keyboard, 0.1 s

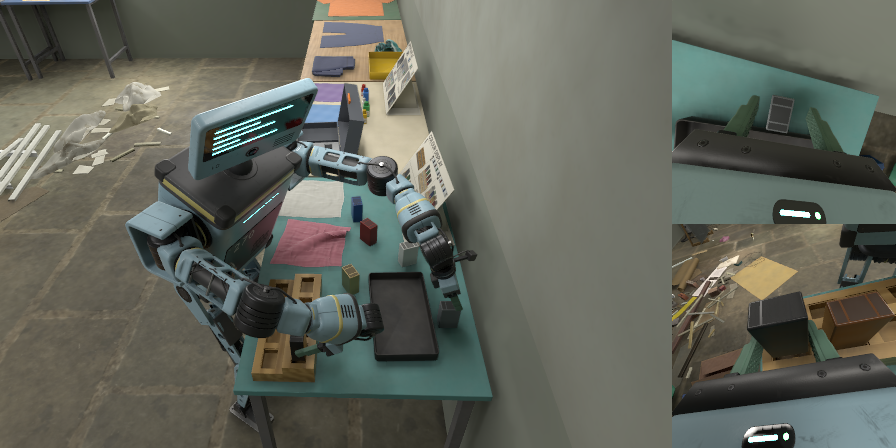R -114 1054 753, -87 49 3, 3 -1 100, 58. L 338 1048 903, 39 92 -1, -1 0 -100, 66. Base. Camera 1975, -1 64 77, 100 2 0

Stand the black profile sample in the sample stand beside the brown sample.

R> f2 x10
